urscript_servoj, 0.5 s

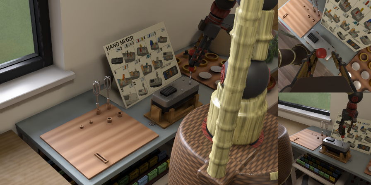R joints 54 15 42 83 27 46 -117, 437 -400 262, 25 22 -94, 68 -74 1, 54. Torso joints 377. Base. Camera -334 888 1038, 53 -64 -55, -75 -66 5
servoj([0.9387, 0.2605, 0.7273, 1.4466, 0.4792, 0.7963, -2.0356])
rq_move(151)
set_torso([0.377])
set_base([0.000, 0.000, 0.0000])

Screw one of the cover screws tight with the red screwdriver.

servoj([0.7945, 0.2541, 0.6865, 1.4790, 0.0686, 0.7212, -1.5886])
